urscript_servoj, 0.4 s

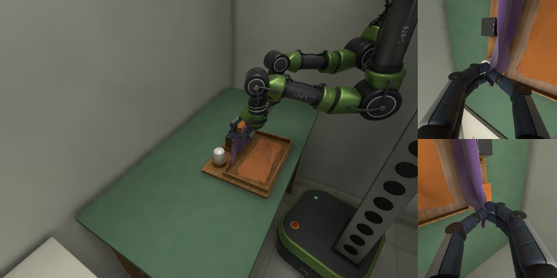R joints -56 21 76 4 -102 42, 434 218 955, 54 13 -83, 81 21 55, 0, tips 0 -8 147, 12 5 148, -12 4 147. L joints 35 -13 116 -2 -109 -22, 385 406 955, 54 13 -83, -81 -20 -56, 0, tips 0 9 146, 12 -4 148, -12 -5 147. Torso joints 771. Base. Camera -51 936 1467, 59 -52 -61, -69 -72 -5
servoj([-0.9697, 0.3625, 1.3341, 0.0704, -1.7845, 0.7376]) # right
rq_move(255) # right
set_thumb([0.000, -0.008, 0.147]) # right
set_index([0.012, 0.005, 0.148]) # right
set_middle([-0.012, 0.004, 0.147]) # right
servoj([0.6133, -0.2291, 2.0322, -0.0372, -1.9045, -0.3826]) # left
rq_move(255) # left
set_thumb([0.000, 0.009, 0.146]) # left
set_index([0.012, -0.004, 0.148]) # left
set_middle([-0.012, -0.005, 0.147]) # left
set_torso([0.771])
set_base([0.000, 0.000, 0.0000])

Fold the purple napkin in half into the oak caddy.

servoj([-1.0109, 0.3943, 1.1573, 0.1632, -1.7246, 0.7737]) # right
set_thumb([0.000, 0.003, 0.142]) # right
set_index([0.012, -0.004, 0.144]) # right
set_middle([-0.012, -0.001, 0.145]) # right
servoj([0.6907, -0.2308, 1.9055, -0.1041, -1.8887, -0.4672]) # left
set_thumb([0.000, 0.002, 0.143]) # left
set_index([0.012, 0.004, 0.145]) # left
set_middle([-0.012, 0.000, 0.144]) # left
